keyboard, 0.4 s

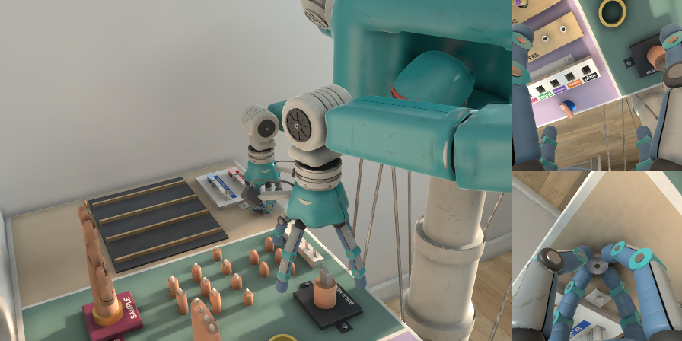R -7 658 1051, 1 100 0, -93 1 -36, 16, tips 0 -14 124, 15 0 124, 0 16 124, -15 0 124. L 67 455 583, 0 100 0, -72 0 69, 126, tips 0 73 123, 73 0 123, 0 -73 123, -73 0 123. Base. Camera 666, -2 47 88, 100 4 0

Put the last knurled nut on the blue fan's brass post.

R> a1 r8 x16 thumb 0 2 -2 index -2 0 -2 middle 0 -3 -2 ring 2 0 -2
